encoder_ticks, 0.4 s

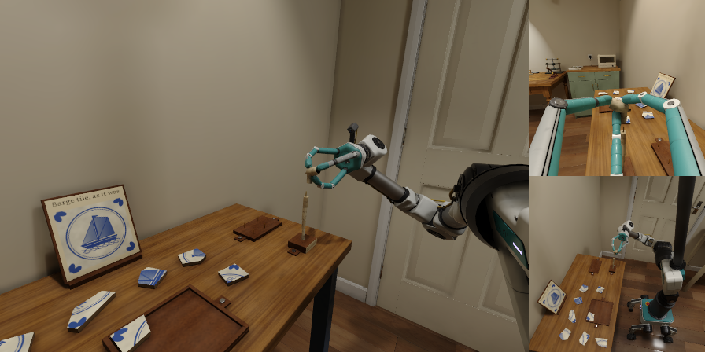R joints 17 59 20 131 -48 57 -106, 457 -121 195, 26 96 -8, 82 -26 -50, 19, tips 0 -15 198, 14 8 198, -15 8 198. Torso joints 122. Camera 281 399 313, 50 -83 -24, -85 -52 3
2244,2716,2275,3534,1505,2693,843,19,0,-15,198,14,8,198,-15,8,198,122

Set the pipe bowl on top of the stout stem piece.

2244,2701,2251,3535,1489,2684,822,4,0,-9,196,2,5,194,-1,2,193,122
